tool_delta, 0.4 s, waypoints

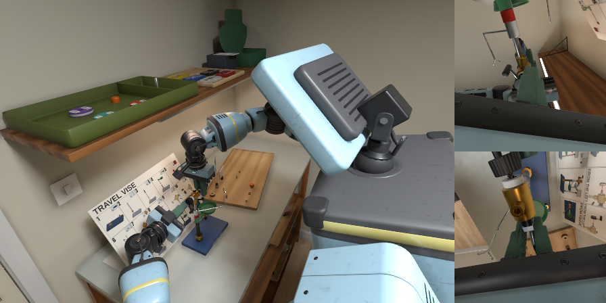R -115 560 723, 4 100 6, -89 1 45, 13. L -169 559 648, 45 2 89, -79 -46 41, 0. Base. Camera 782, -2 48 88, 100 4 0

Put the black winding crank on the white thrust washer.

R501498499500500500487 L506501483500499503500 B500500500
